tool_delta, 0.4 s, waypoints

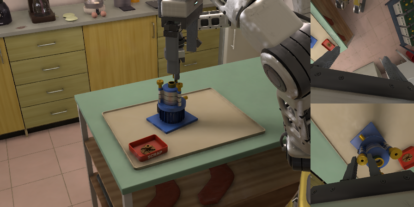R 65 611 1330, 0 100 0, 14 0 -99, 26. L 47 274 686, 0 100 0, -37 0 -93, 110. Base. Camera 804, -1 49 87, 100 3 0

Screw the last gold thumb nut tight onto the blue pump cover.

R500500500500500442515 L500500500 B500500500
